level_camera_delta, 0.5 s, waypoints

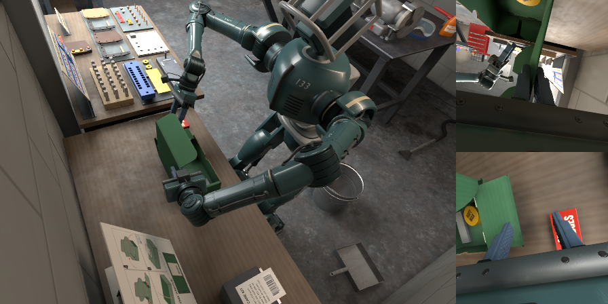R -100 777 790, -28 86 -43, -45 28 85, 62. L -64 711 503, -33 42 84, -93 2 -38, 8. Base. Camera 1647, 10 77 64, 99 -13 0

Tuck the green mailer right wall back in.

R491505463483501497500 L500500500500500500492 B500500500
